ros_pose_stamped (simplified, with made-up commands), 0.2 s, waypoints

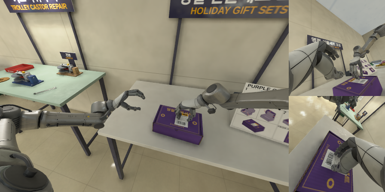R 670 7 910, 3 -1 -100, 8 100 -1, 36, tips 14 25 134, 24 78 135, 7 78 135, -11 76 132. L 585 250 1014, 38 -86 -35, -44 17 -88, 53, tips 13 -16 134, 25 -85 136, 6 -86 136, -12 -86 131. Base. Head 23 34. Camera 138 36 1402, 76 32 -57, 39 -92 0
right_pose: {position: {x: 0.6698, y: 0.0073, z: 0.9101}, orientation: {x: 0.042, y: 0.999, z: -0.004, w: 0.014}}
right_gripper: {position: 0.0361}
right_thumb: {thumb_x: 0.0144, thumb_y: 0.0253, thumb_z: 0.1341}
right_index: {index_x: 0.0244, index_y: 0.0777, index_z: 0.1349}
right_middle: {middle_x: 0.0067, middle_y: 0.0777, middle_z: 0.1352}
right_ring: {ring_x: -0.0114, ring_y: 0.0756, ring_z: 0.1316}
left_pose: {position: {x: 0.5845, y: 0.2503, z: 1.0135}, orientation: {x: -0.304, y: 0.764, z: -0.568, w: 0.020}}
left_gripper: {position: 0.0533}
left_thumb: {thumb_x: 0.0129, thumb_y: -0.0159, thumb_z: 0.1344}
left_index: {index_x: 0.0247, index_y: -0.0853, index_z: 0.1356}
left_middle: {middle_x: 0.0062, middle_y: -0.0856, middle_z: 0.1357}
left_ring: {ring_x: -0.0116, ring_y: -0.0859, ring_z: 0.1310}
base: {forward: 0.0000, left: 0.0000, turn_left: 0.000}
head: {pan: 0.401, tilt: 0.600}

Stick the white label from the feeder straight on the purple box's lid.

right_pose: {position: {x: 0.6738, y: 0.0134, z: 0.9121}, orientation: {x: -0.020, y: 1.000, z: 0.000, w: 0.002}}
right_gripper: {position: 0.0366}
right_thumb: {thumb_x: 0.0140, thumb_y: 0.0240, thumb_z: 0.1341}
right_index: {index_x: 0.0247, index_y: 0.0771, index_z: 0.1349}
right_middle: {middle_x: 0.0067, middle_y: 0.0771, middle_z: 0.1352}
right_ring: {ring_x: -0.0114, ring_y: 0.0767, ring_z: 0.1316}
left_pose: {position: {x: 0.5844, y: 0.2506, z: 1.0130}, orientation: {x: -0.306, y: 0.763, z: -0.569, w: 0.021}}
left_gripper: {position: 0.0530}
left_thumb: {thumb_x: 0.0126, thumb_y: -0.0157, thumb_z: 0.1344}
left_index: {index_x: 0.0247, index_y: -0.0855, index_z: 0.1356}
left_ring: {ring_x: -0.0116, ring_y: -0.0861, ring_z: 0.1311}
base: {forward: -0.0002, left: 0.0003, turn_left: 0.000}
